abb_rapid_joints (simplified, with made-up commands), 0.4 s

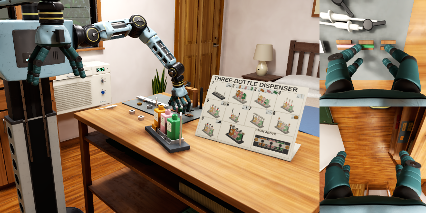R joints 115 21 -101 64 -68 99 132, 555 -125 383, 0 0 -100, 0 100 0, 112, tips 19 -66 131, 19 66 131, -19 66 131, -19 -66 131. L joints 10 103 -61 84 -82 39 -12, 265 672 47, 0 21 -98, 100 0 0, 49, tips 19 33 131, 19 -32 131, -19 -32 131, -19 33 131. Torso joints 792. Base. Camera 1317 -443 548, -70 64 -31, 67 74 1
T_ROB_R: MoveAbsJ [115.0,21.0,-101.0,63.7,-68.4,98.7,132.2], v10, fine, tool0;
T_ROB_R: g_MoveTo 111.7;
T_ROB_R: Set_thumb [18.6,-65.9,131.2];
T_ROB_R: Set_index [18.6,65.7,131.2];
T_ROB_R: Set_middle [-18.6,65.7,131.2];
T_ROB_R: Set_ring [-18.6,-65.7,131.2];
T_ROB_L: MoveAbsJ [10.1,102.6,-61.0,84.1,-82.4,39.2,-11.6], v10, fine, tool0;
T_ROB_L: g_MoveTo 48.6;
T_ROB_L: Set_thumb [18.9,32.7,130.8];
T_ROB_L: Set_index [18.6,-32.1,131.3];
T_ROB_L: Set_middle [-18.6,-32.4,130.9];
T_ROB_L: Set_ring [-18.6,32.6,130.6];
Set_torso [792.0];
Set_base [0.0,0.0,0.0];

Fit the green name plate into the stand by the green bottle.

T_ROB_R: MoveAbsJ [114.9,20.7,-101.0,63.4,-68.4,98.7,132.2], v10, fine, tool0;
T_ROB_L: MoveAbsJ [9.9,101.5,-60.8,83.0,-82.8,39.2,-11.8], v20, fine, tool0;
T_ROB_L: g_MoveTo 49.1;
T_ROB_L: Set_thumb [18.9,32.9,130.8];
T_ROB_L: Set_index [18.6,-32.5,130.7];
T_ROB_L: Set_middle [-18.6,-33.0,130.5];
T_ROB_L: Set_ring [-18.6,33.0,130.6];
Set_base [0.2,0.0,0.0];
